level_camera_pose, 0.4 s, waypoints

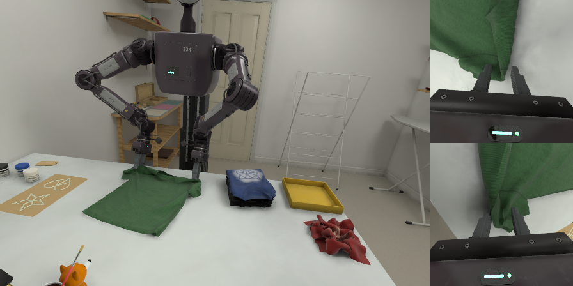R -346 509 989, -11 91 -41, -23 -42 -88, 35. L -54 509 925, -11 91 -41, 23 42 88, 35. Base. Camera 548, 2 34 94, 100 -7 0
R414627497489591459477458412035 L486627481489591459523542588035 B500500500

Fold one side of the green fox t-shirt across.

R415622500491593464476463410035 L487622484491593465524537590035
